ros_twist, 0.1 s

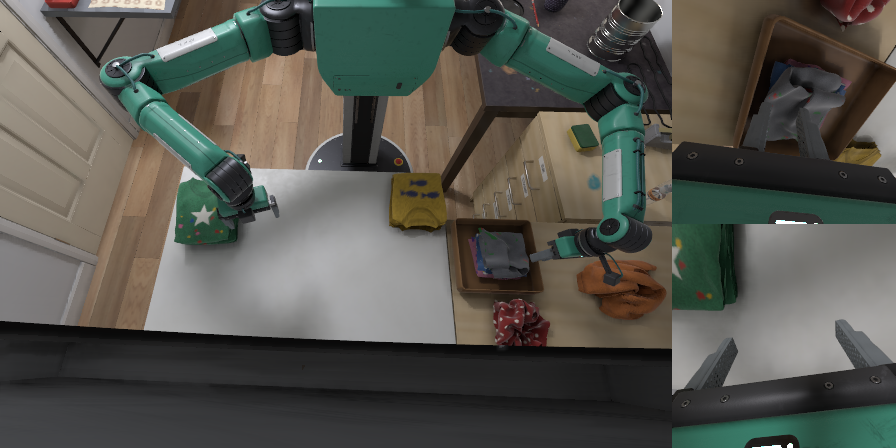R 538 -319 181, -1 -1 -100, -29 96 -1, 110. L 606 462 103, -1 -32 -95, 16 -94 31, 29. Base. Camera 865 -86 970, -37 -2 -93, -2 100 -1

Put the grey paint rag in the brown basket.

right_twist: {linear: {x: 0.000, y: 0.000, z: 0.000}, angular: {x: 0.00, y: 0.00, z: 0.00}}
right_gripper: {position: 0.110}
left_twist: {linear: {x: 0.034, y: -0.033, z: -0.014}, angular: {x: 0.37, y: -0.11, z: -0.29}}
left_gripper: {position: 0.029}
cmd_vel: {linear: {x: 0.000, y: 0.000}, angular: {z: 0.00}}
